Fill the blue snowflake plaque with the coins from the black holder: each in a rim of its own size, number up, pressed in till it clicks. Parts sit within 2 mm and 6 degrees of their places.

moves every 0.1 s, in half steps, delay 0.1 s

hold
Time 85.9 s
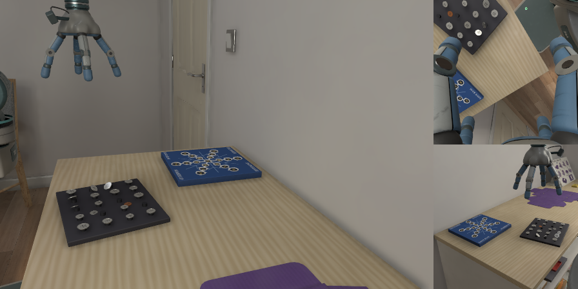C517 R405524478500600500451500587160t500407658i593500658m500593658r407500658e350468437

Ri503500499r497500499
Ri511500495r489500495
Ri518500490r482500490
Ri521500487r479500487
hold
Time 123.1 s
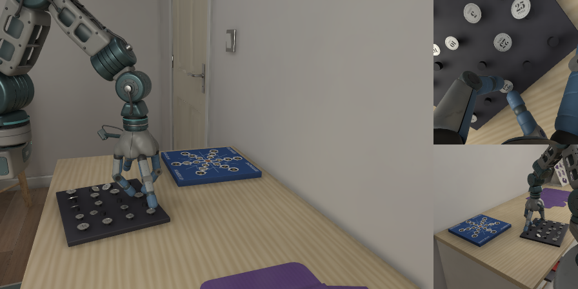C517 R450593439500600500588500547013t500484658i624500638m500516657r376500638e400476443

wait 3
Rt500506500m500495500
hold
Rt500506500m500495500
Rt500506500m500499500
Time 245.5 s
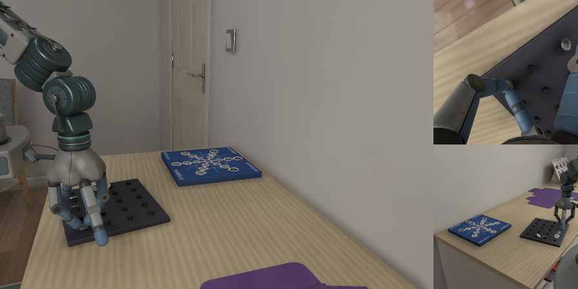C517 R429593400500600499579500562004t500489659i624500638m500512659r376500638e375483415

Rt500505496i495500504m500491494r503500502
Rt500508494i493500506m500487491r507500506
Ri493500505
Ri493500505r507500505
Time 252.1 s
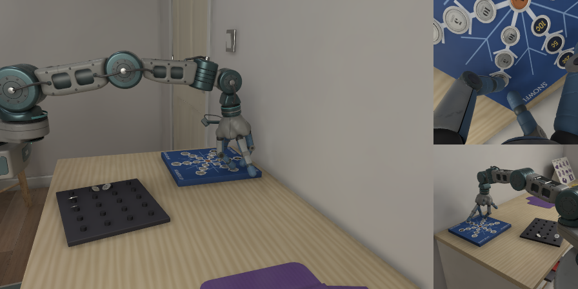C517 R516593490516599505594483530011t500486656i624500638m500516658r376500638e436521471

Rt500494504
Rt500491505
R500520500t500490506
Rt500489506
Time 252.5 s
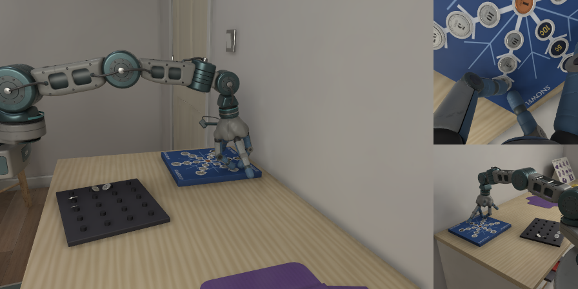C517 R515594490517598505594483530007t500490654i624500638m500516658r376500638e435521470

R500518500t500487507
R500506500t500486507
R498490500500498502500t500485507
R483474492500494502500t500485506
R466462480499490504500
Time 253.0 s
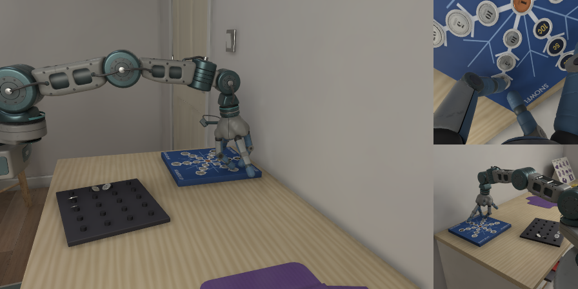C517 R515592490516599505594483531013t500484658i624500638m500516658r376500638e435520470

R441466463499488504500t500502499
R419484452499488504500t500508497
R406494445499488504500t500509496e429444434
R404496444499488506500
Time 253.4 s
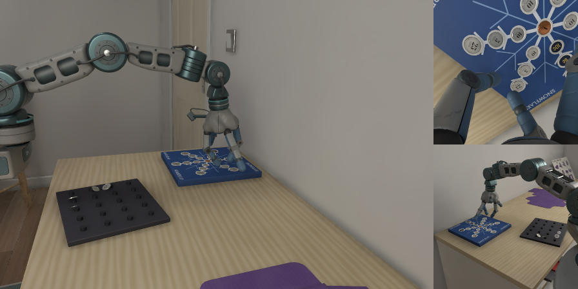C517 R501587482514599505591485539017t500480660i624500638m500516658r376500638e422505458

R404498446499488506500
R404500446499488506500
R404500444499488506500
R406498445499488506500
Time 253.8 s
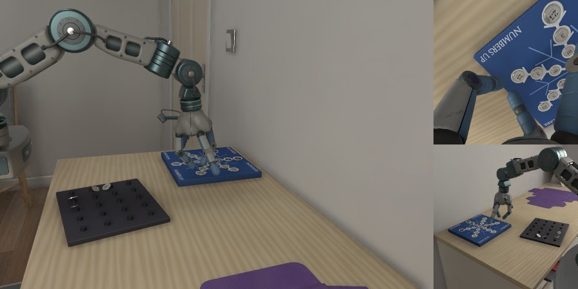C517 R483586472511599505588488546014t500484658i624500638m500516658r376500638e411497449

R406498445499488506500
R406498445499488506500e433466462
R406500445497488505500e428474465
R406500447497488505500
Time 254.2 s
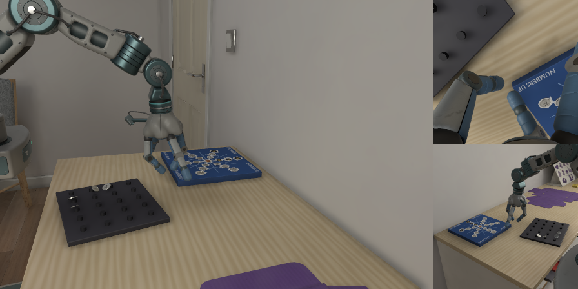C517 R463586460508600505583491554014t500484658i624500638m500516658r376500638e396488441

R404498446497488505500
R406500445499488506500
R406500445499488506500
R406500445497488505500
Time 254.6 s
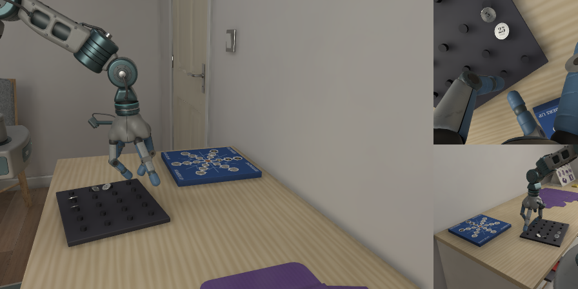C517 R443586449505600503578494562014t500484658i624500638m500516658r376500638e380481434

R406498447497488505500
R410498448497488505500
R421500453497488505500
R435500462497488505500
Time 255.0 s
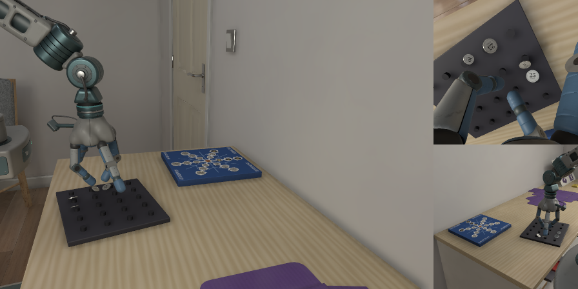C517 R420586436502600501572497570014t500484658i624500638m500516658r376500638e362475428

R455500475497492503500
R471500483e476500496
R487500493500498502500
hold
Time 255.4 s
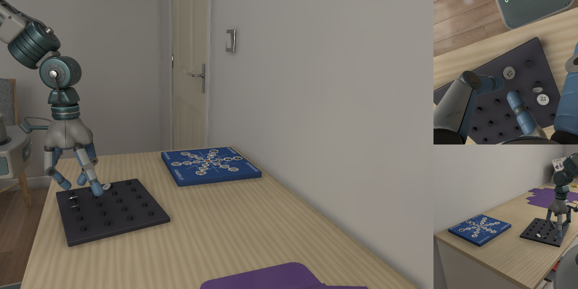C517 R412586431501600500568499573014t500484658i624500638m500516658r376500638e357473427

R502500500
hold
R498502500500504500500
R494512509500516500500
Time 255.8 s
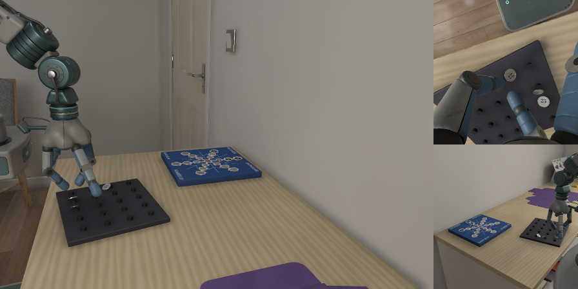C517 R411586431500600500568500574014t500484658i624500638m500516658r376500638e357474427

R490524516500528500500
R491528512500522500500
R497528503
R498522500
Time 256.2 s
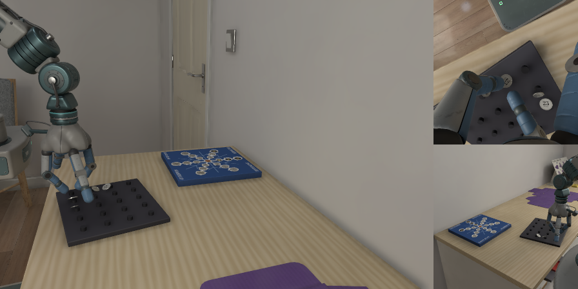C517 R410590433500600500577500563014t500484658i624500638m500516658r376500638e358474428

R500516500
R500510500
R500506500
hold
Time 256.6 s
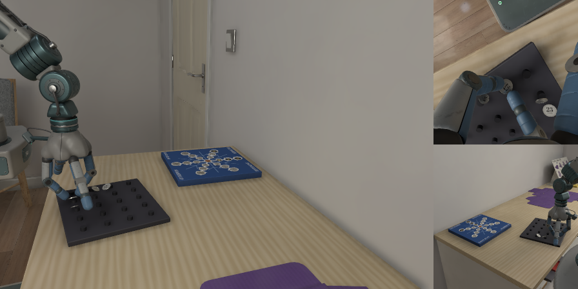C517 R410594433500600500578500563014t500484658i624500638m500516658r376500638e361476428

hold
hold
hold
Rt500504500m500496500
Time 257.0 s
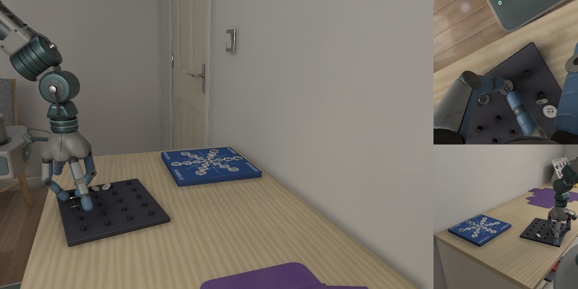C517 R410594433500600500578500563014t500484658i624500638m500516658r376500638e361476428

Rt500505500m500494500
Rt500505500
Rt500505500m500494500
Rt500505500m500494500
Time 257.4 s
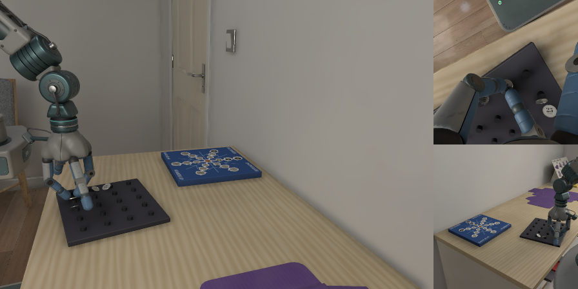C517 R410594433500600500578500563004t500488658i624500638m500512658r376500638e361476428

Rt500502499m500496498
Rt500505497i499500501m500492495r501500501
Rt500508495i495500504m500487492r505500505
Rt500509495i493500506m500486492r507500506
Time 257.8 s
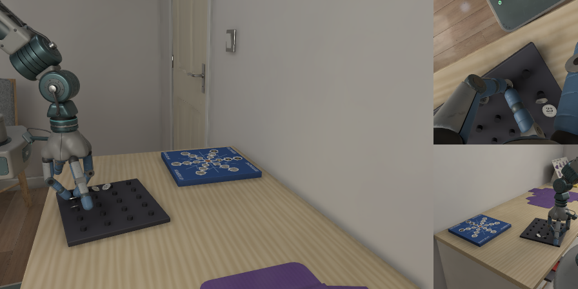C517 R410594433500600500578500563004t500489658i623500639m500512658r377500639e361476428

Ri493500506r507500506
Ri493500505r507500506
Ri493500505r507500505
Ri493500505r507500505
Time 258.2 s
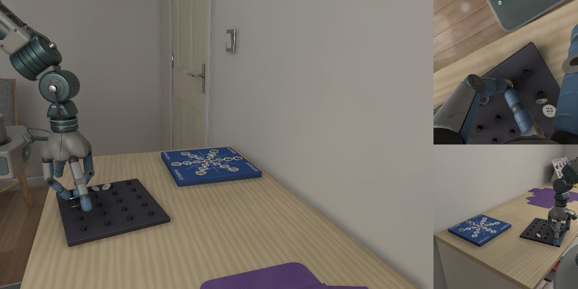C517 R410594433500600500578500563004t500489658i614500646m500512658r386500646e361476428

Ri493500505
R500490500i493500505r507500504
R502476500i493500504
R513468513t500506496m500490494r506500503
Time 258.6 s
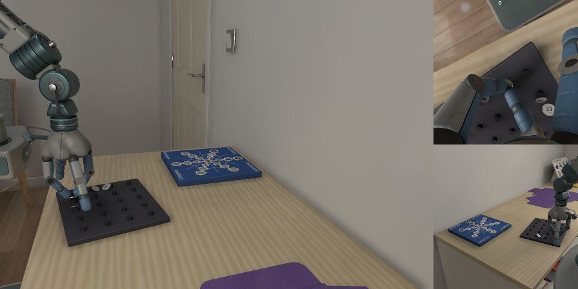C517 R410592433500600500578500563004t500489658i607500651m500512658r392500651e360475428

R529468534t500504497i499500501m500493496r505500502
R548478557i499500500r502500501
R563492572t500504498i502500499r498500499
R571500583t500505498i505500497m500491496e560522535
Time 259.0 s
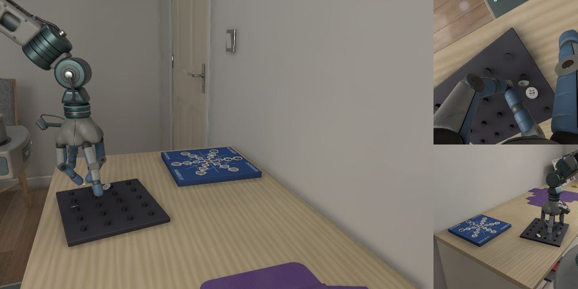C517 R419587444500600500578500563004t500488657i604500653m500512658r397500653e365475432

R572502585502500499500t500506498i501500499m500490495r498500499e557528536
R571500583t500507497i500500499m500489494r502500501
R573502583t500508496i499500500m500488493r504500502
R573502583500500498500i496500502m500487492r506500503
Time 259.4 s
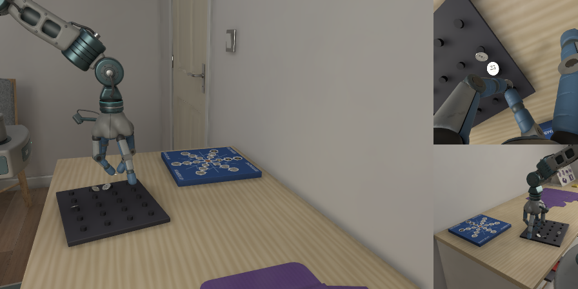C517 R435587461500600501578499563004t500489658i606500651m500512658r396500653e379481440

R570500584t500509495i493500504m500486492
R571500583501500496500r504500502
R573502583t500507496i494500503m500488494
R571502583m500489494
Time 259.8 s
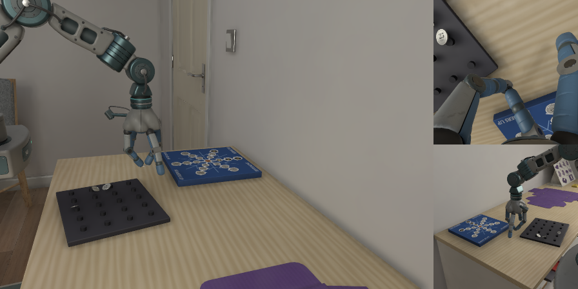C517 R448587477501600501578499563004t500489658i600500655m500512658r401500655e389485448

R571502583t500506497i499500500m500490495r499500500e556540550
R571500583503500497500m500489494r499500500
R573500583t500507496m500488493r501500500
R573500583t500508496m500486493
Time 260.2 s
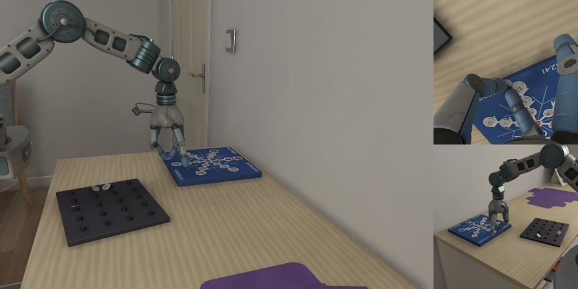C517 R466587497502600502578497563004t500489658i598500655m500512658r401500655e406495462

R570502584i499500500m500486492
R570502584
R571502583501500496500
R573502583
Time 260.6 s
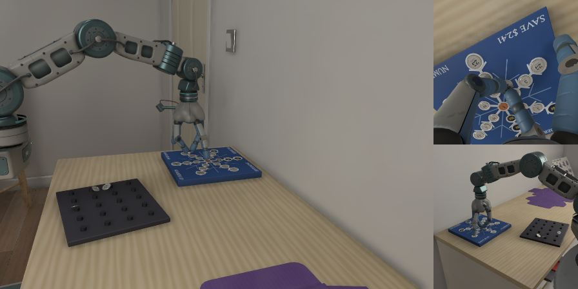C517 R479587512502600502578497563004t500488658i597500655m500512658r403500655e416502473

R573500583e551562578
R565502575
R552502559503500497500
R537502544
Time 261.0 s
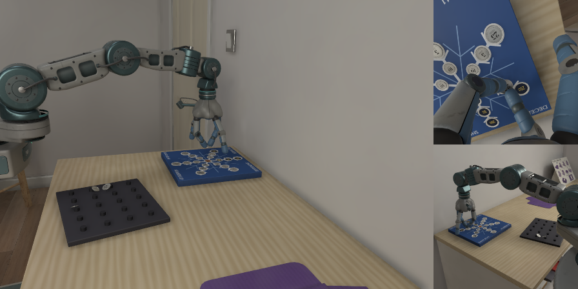C517 R494588530503600503578496563004t500488658i597500655m500512658r403500655e430517493

R527500527
R515500514
Rt500506497i500500501m500490495
Rt500504498i503500499m500493497r498500499
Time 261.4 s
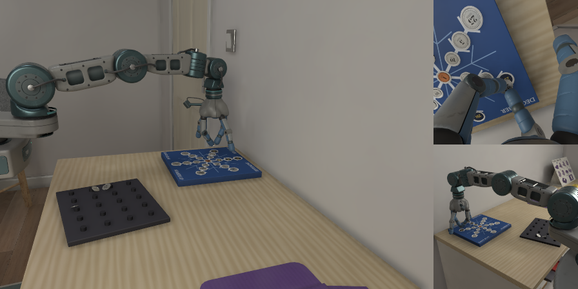C517 R498588534504600503578495563004t500488658i597500655m500512658r403500655e432521498

R500500500i506500497r494500497
Ri508500496r492500496
R500508502i507500496r492500496
R500518500
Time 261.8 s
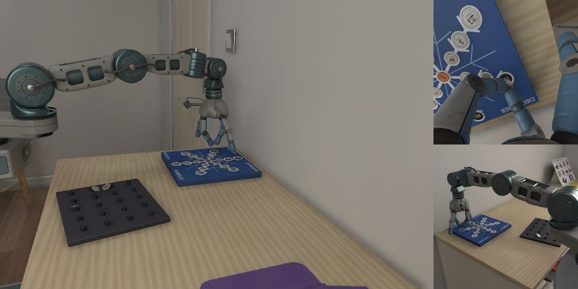C517 R498588534504600503578495563004t500488658i604500652m500512658r396500652e432521498

R500520500i504500498r496500498
R500516500
R498512500
R500510500
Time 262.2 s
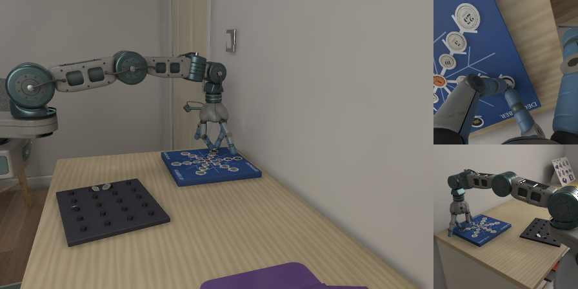C517 R498592534504600503578495563004t500488658i608500650m500512658r392500650e432522498

R500508500
R500506502
hold
hold
Ri501500499r499500499
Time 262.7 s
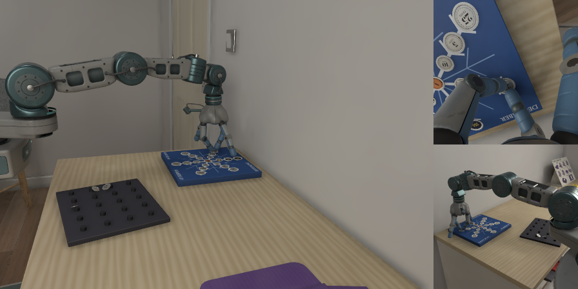C517 R498593534504600503578495563004t500488658i608500650m500512658r392500650e432522498

Rt500501499i506500496m500497498r494500496
Rt500497500i513500491m500502499r488500491
Rt500496500i514500489m500504499r488500491
Rt500495500i511500491m500505499r490500492
Rr494500495
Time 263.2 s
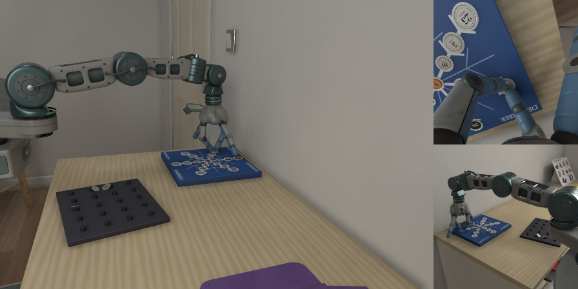C517 R498593534504600503578495563010t500486657i622500640m500515657r380500641e432522498

R500498500t500497500m500502500r496500497
R502492500500500498500t500499500
R507490504503500497500t500501500
R514492510506500493500
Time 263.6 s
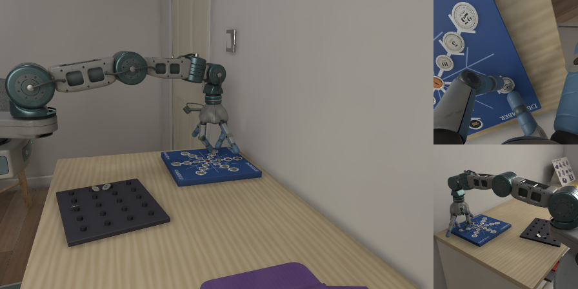C517 R498592535505600504578494563015t500483657i624500638m500517657r376500638e431522498

R516500512506500493500
R510506509
R501514502m500499500
R495522497e498510491
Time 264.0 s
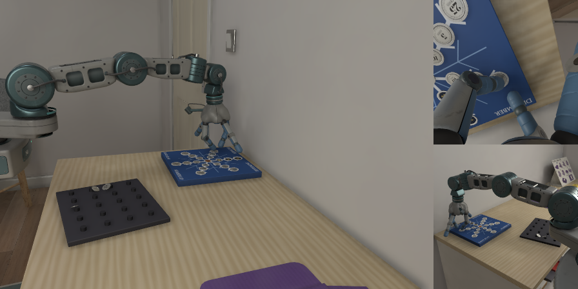C517 R500593537508599507577490562013t500485657i624500638m500517657r376500638e432523498

R491526494
R495524497t500496502
Rt500493504
Rt500491505
